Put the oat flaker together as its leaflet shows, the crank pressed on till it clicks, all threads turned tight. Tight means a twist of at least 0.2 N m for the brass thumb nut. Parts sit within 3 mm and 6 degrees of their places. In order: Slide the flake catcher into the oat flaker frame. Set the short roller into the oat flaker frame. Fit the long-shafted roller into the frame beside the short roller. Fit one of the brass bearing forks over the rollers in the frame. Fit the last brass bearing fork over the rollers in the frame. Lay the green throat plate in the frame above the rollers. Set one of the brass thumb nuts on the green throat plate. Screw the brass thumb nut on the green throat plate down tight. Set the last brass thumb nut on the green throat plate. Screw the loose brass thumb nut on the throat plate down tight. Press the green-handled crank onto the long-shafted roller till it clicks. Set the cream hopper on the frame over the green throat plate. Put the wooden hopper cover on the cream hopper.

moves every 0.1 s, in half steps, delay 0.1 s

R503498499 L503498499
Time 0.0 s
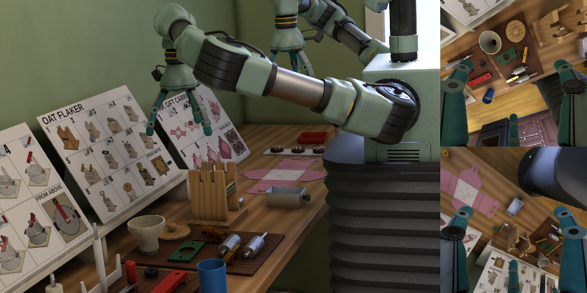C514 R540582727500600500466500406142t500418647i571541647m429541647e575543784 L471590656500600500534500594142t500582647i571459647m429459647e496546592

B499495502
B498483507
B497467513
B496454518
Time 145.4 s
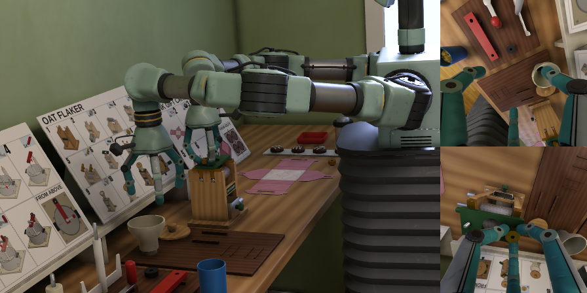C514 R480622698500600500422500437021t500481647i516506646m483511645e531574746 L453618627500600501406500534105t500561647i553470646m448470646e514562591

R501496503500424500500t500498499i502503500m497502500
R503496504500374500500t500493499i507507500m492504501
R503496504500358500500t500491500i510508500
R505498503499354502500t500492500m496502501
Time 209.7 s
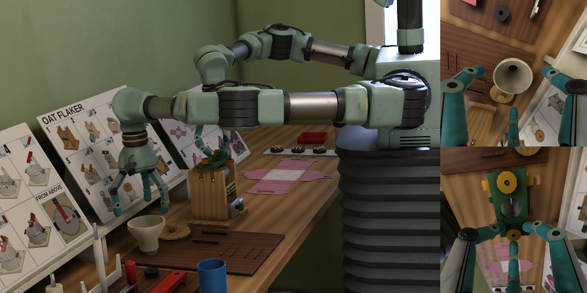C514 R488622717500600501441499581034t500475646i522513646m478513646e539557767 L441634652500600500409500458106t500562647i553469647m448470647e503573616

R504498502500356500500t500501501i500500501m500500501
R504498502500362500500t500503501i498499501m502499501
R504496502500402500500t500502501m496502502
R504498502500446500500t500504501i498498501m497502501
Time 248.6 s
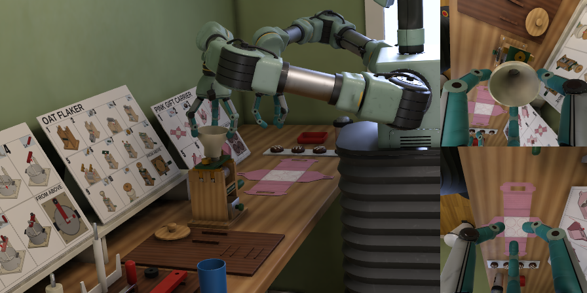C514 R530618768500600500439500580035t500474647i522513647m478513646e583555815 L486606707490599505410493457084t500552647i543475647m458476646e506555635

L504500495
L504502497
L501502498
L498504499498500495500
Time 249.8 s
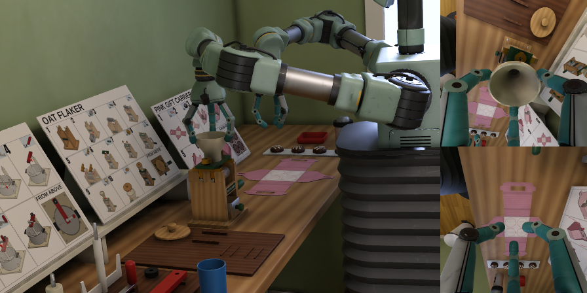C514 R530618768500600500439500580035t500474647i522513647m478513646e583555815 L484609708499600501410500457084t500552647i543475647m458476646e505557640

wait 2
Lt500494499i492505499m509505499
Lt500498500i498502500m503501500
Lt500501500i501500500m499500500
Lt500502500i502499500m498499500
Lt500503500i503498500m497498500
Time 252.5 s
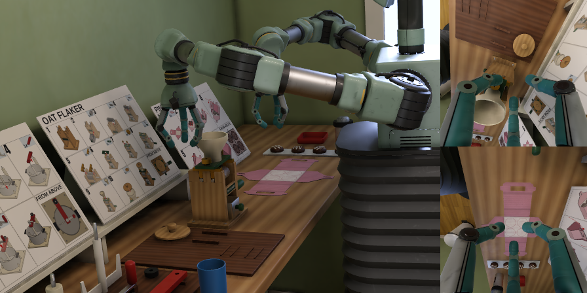C514 R530618768500600500439500580035t500474647i522513647m478513646e583555815 L464611688500600501410500457045t500531646i526485646m474485646e505558629

L457614452t500501501i500500501m499500501e482582482
L462618459t500498500i497502500m503502500e486584487
L471618468t500501501i504498502m497498502e487584494
L479618474
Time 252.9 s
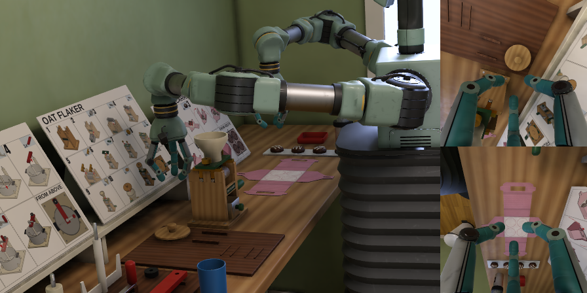C514 R530618768500600500439500580035t500474647i522513647m478513646e583556815 L457631681500600500410500457038t500528646i522487646m477487646e502571626

L486604482
L493580488
L499552493
L502524496
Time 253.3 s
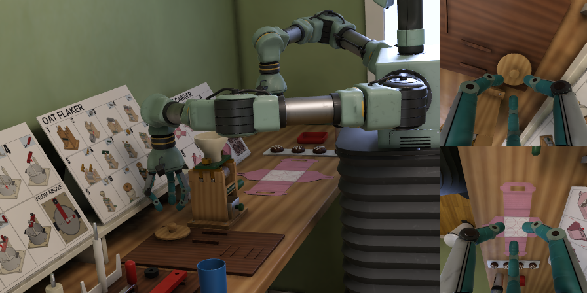C514 R530618768500600500439500580035t500474647i522513647m478513646e583556815 L455646678500600500410500457041t500529646i525486647m475486647e502580625

hold
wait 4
L504498500
hold
hold
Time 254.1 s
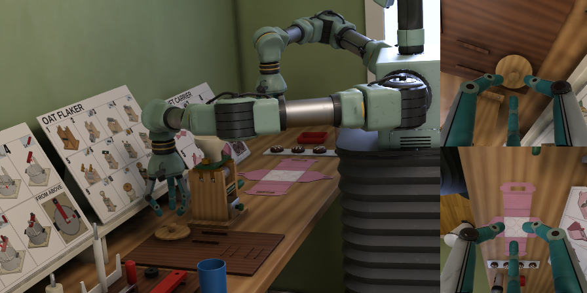C514 R530618768500600500439500580035t500474647i522513647m478513646e583556815 L455647679500600500410500457041t500529646i525486647m475486647e502581625

hold
L503496499
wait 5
L501504498
L502514496
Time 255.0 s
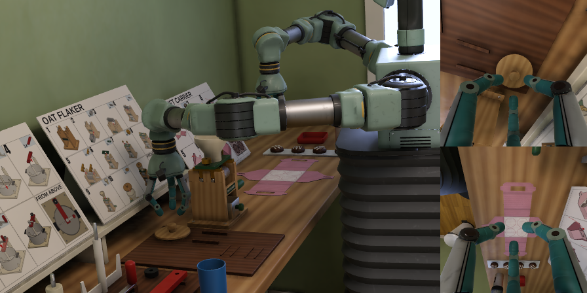C514 R530618768500600500439500580035t500474647i522513647m478513646e583556815 L455647679500600500410500457041t500529646i525486647m475486647e502581625

L500530496
L500540496t500497500i497502500m503502500
L499544497t500498500i496502499m503502499
L501542498t500495498i491505497m508505497
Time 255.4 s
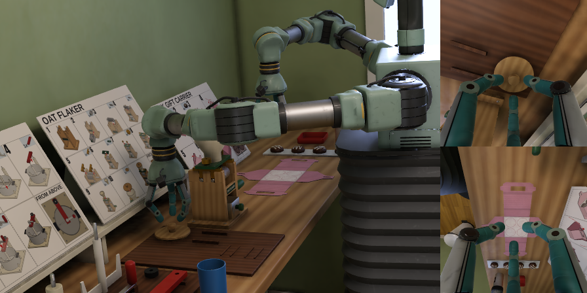C514 R530618768500600500439500580035t500474647i522513647m478513646e583556815 L455652679500600500410500457039t500527646i524486647m476486647e502583625

L501532498t500499500i498501499m501501500
L504520497t500497499i496502498m504502499
Lt500498502i499501502m501501502
Lt500497501m502501501
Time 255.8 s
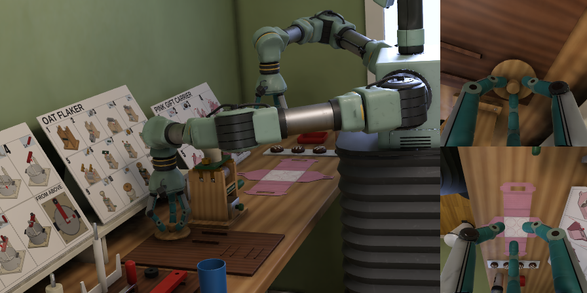C514 R530618768500600500439500580035t500474647i522513647m478513646e583556815 L455658679500600500410500457028t500524646i518490645m481489646e502588626

L501498498t500497501i499501502m502501501
L501498498t500495500i496502500m504502500
Lt500495500i495503500m504502500
Lt500495500i495503500m504502500
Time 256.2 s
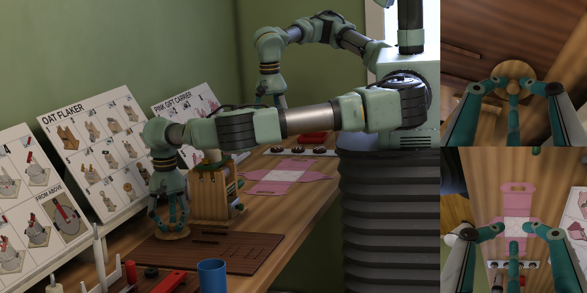C514 R530618768500600500439500580035t500474647i522513647m478513646e583556815 L454658678500600500410500457023t500520647i517491647m483490647e502588626

Lt500495500i499500500m500500499
Lt500497498i495502497m504502498
Lt500495497i491505495m508505496
Lt500492496i487508493m513507494
Lt500492496
Lt500493497i490506495m510505496
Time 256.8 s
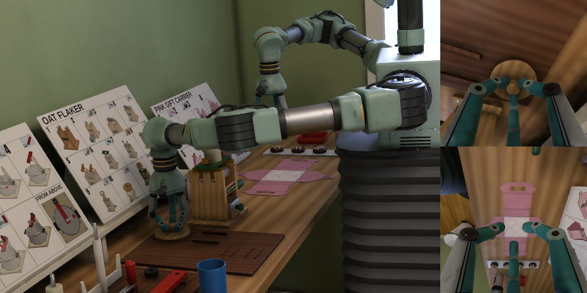C514 R530618768500600500439500580035t500474647i522513647m478513646e583556815 L454658679500600500410500457018t500517646i515492647m485492646e502588626

Lt500495498i491504496m507503497
hold
L503494499
L503486499
L503468499
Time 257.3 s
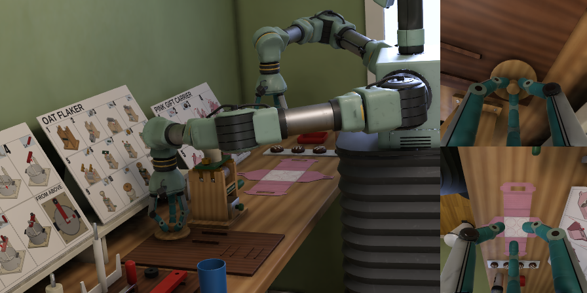C514 R530618768500600500439500580035t500474647i522513647m478513646e583556815 L454658679500600500410500457019t500517646i515492647m485491646e502587626

L504442500
L506414501
L510390503
L513376506
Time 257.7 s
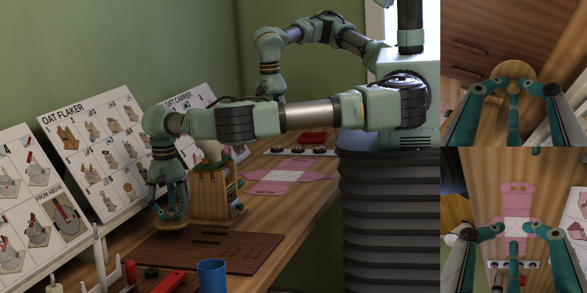C514 R530618768500600500439500580035t500474647i522513647m478513646e583556815 L455646679500600500410500457019t500517646i515492647m485491646e502580625

L515370510
L519370516
L523372520
L530374526
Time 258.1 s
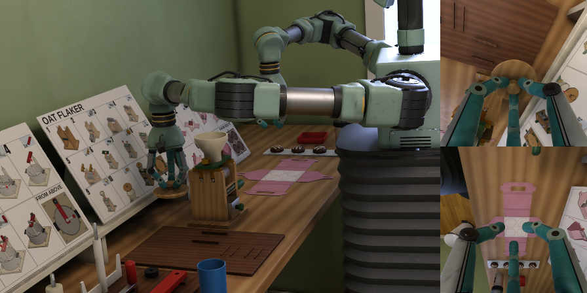C514 R530618768500600500439500580035t500474647i522513647m478513646e583556815 L457625681500600501410500457019t500517646i515492647m485491646e503567626

L536378531
L543384539
L551390545
L560400554
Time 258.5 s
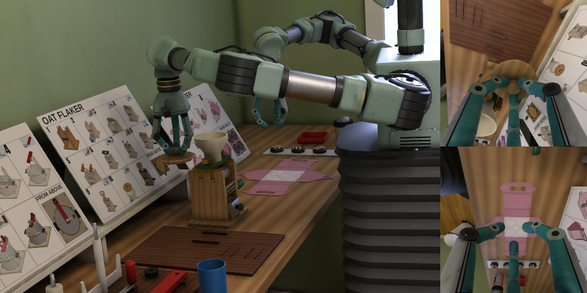C514 R530618768500600500439500580035t500474647i522513647m478513646e583556815 L463606688500600501410500457019t500517646i515492647m485491646e506555630

L568412562
L577434571
L581460575
L579490572498502499500
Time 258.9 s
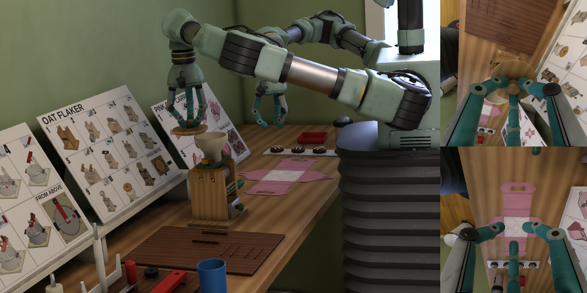C514 R530618768500600500439500580035t500474647i522513647m478513646e583556815 L473594697499600500410500457019t500517646i515492647m485491646e508548635

L566522561i492505496m509503496
L548536543
L529538523
L514526509
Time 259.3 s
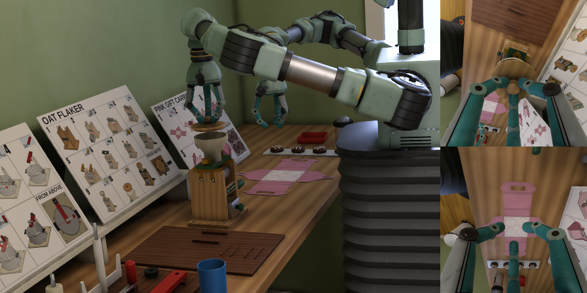C514 R530618769500600500439500580035t500474647i522513647m478513646e582556815 L484598708500600499409500458019t500517646i515492647m485491646e508549642

hold
L504504497
hold
hold
hold
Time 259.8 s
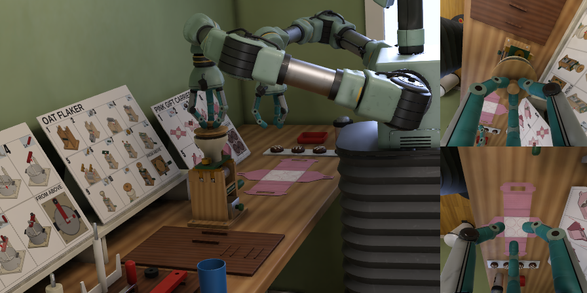C514 R530618768500600500439500580035t500474647i522513647m478513646e583556815 L485600709500600500409500458019t500517646i515492647m485491646e508550642

hold
L501498494
hold
hold
hold
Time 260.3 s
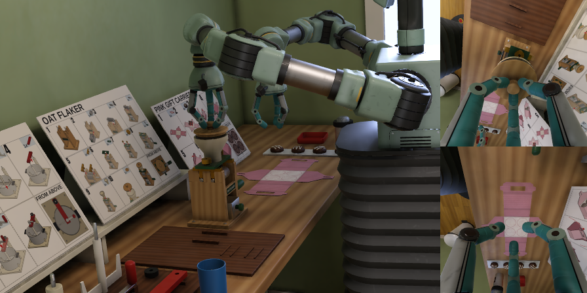C514 R530618768500600500439500580035t500474647i522513647m478513646e583556815 L484600708500600500409500458019t500517646i515492647m485491646e508550642

hold
Li491504496m507503497
hold
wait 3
L502498496502500501500
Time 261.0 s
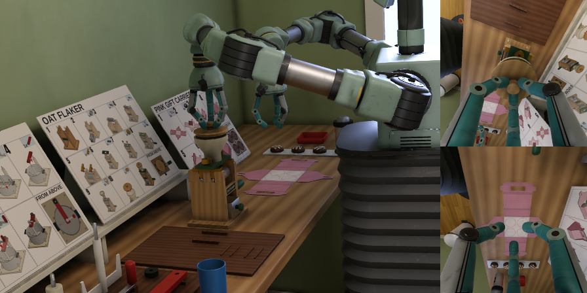C514 R530618768500600500439500580035t500474647i522513647m478513646e583556815 L484600708500600500409500458019t500517646i515492647m485491646e508550642

L500500496503500499500
L500502496e494518499
L500506496503500499500e493518501
L499510497
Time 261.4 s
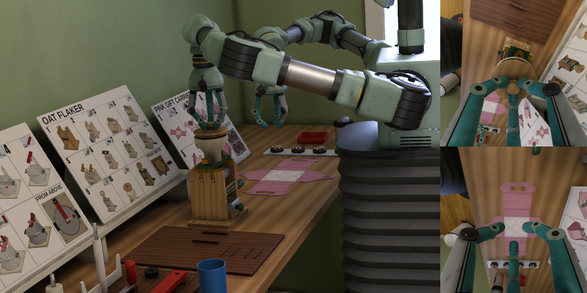C514 R530618768500600500439500580035t500474647i522513647m478513646e583555815 L484601708500600501409501458019t500517646i515492647m485491646e507552641

L501512498
L501512498
L504512497
hold
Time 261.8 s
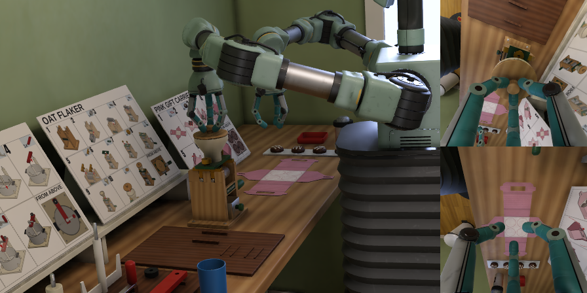C514 R530618768500600500439500580035t500474647i522513647m478513646e583556815 L484603708500600501409501458019t500517646i515492647m485491646e507553641

hold
Lt500494497i490504495m508504496
Lt500493497i489504495m509504496
Lt500492496i488505494m510505495
L502498496m511505495
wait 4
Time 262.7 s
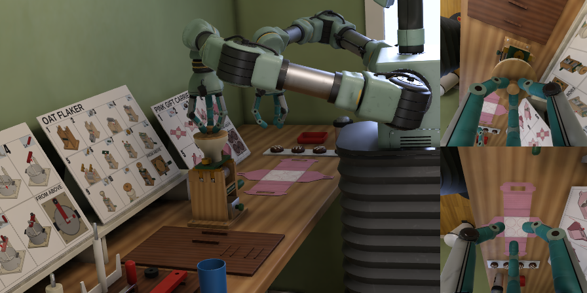C514 R530618768500600500439500580035t500474647i522513647m478513646e583556815 L484603708500600501409501458018t500517646i515491647m485491646e506554641

L503500499t500496498i493503497m506503497
L503502499500498500500t500499500i499500500m501500500
Lt500501500i501499500m499499500
Lt500503500i502499500m498499500
Lt500504500i503498500m497498500
Lt500507500i506496500m494497500
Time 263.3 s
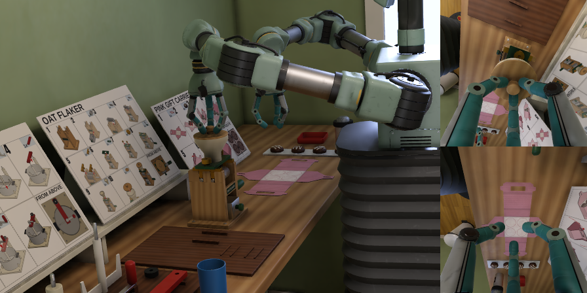C514 R530618768500600500439500580035t500474647i522513647m478513646e583556815 L484604708500600501410501457024t500520646i517490647m483490646e506554641

L504498497
hold
Li502499500
L502494496
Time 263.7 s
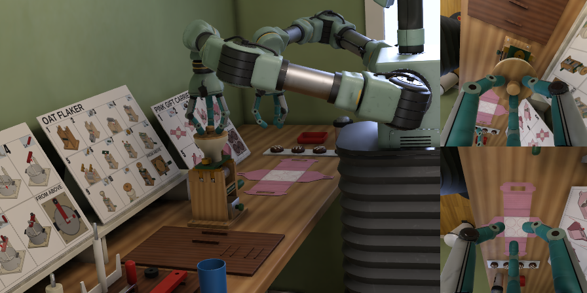C514 R530618768500600500439500580035t500474647i522513647m478513646e583555815 L484604708500600501410501457035t500525646i522487647m478487646e506554641

L502488496
L503476495
L503462488
L507448472t500509500i507496499m493496500
